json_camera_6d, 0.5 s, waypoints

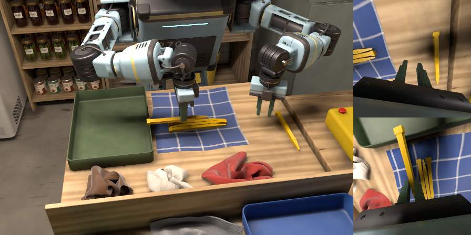R 21 -6 1201, 0 79 62, -14 -61 78, 12. L 293 -19 1247, 1 78 63, 96 17 -22, 25. Base. Camera 832, -1 -78 -62
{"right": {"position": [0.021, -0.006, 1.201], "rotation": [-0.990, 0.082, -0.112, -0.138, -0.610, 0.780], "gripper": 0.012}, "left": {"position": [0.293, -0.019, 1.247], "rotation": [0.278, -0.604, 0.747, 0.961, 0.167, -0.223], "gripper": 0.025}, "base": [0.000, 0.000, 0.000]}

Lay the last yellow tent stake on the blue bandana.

{"right": {"position": [0.086, -0.018, 1.244], "rotation": [-0.990, 0.083, -0.112, -0.140, -0.608, 0.782], "gripper": 0.006}, "left": {"position": [0.360, -0.009, 1.240], "rotation": [-0.070, -0.626, 0.777, 0.997, -0.053, 0.047], "gripper": 0.028}, "base": [0.000, 0.000, 0.000]}
